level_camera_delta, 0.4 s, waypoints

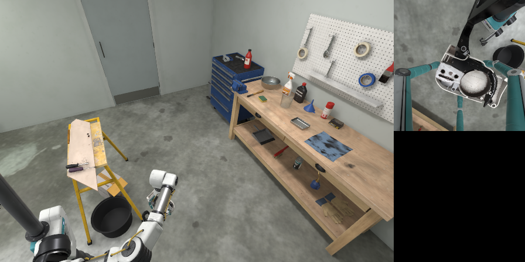R -205 1153 616, 0 100 0, -63 0 78, 116, tips 0 -61 199, 61 37 199, -51 32 199. Base. Camera 1309, 0 66 75, 100 0 0

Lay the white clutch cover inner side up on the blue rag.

R499498500500500500485t502533498i451472494m542480494 B532495500
